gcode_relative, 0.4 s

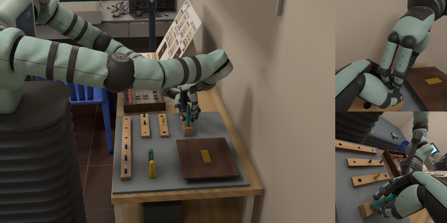R 553 -61 96, 0 -1 -100, -49 87 -1, 16, tips 13 25 105, 20 53 106, 5 54 105. L 552 -55 66, -1 -82 -57, -100 1 0, 15, tips 12 -25 104, 20 -53 106, 5 -53 105. Base. Camera 391 -1082 661, 8 87 -48, 100 -9 0

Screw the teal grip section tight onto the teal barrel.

T1 G91 G1 X-1.2 Y0.0 Z-0.7 A0.1 B-0.2 C-18.6 S0.0
T1 M100 (thumb) 0.1 3.4 -0.4
T1 M100 (index) 0.2 -4.0 -0.1
T1 M100 (middle) 0.0 -5.4 0.1
T2 G91 G1 X-0.2 Y-0.7 Z-0.2 A-0.2 B0.2 C0.0 S0.0
T2 M100 (thumb) 0.1 -3.0 0.0
T2 M100 (index) 0.1 2.6 0.1
T2 M100 (middle) 0.0 4.1 0.1
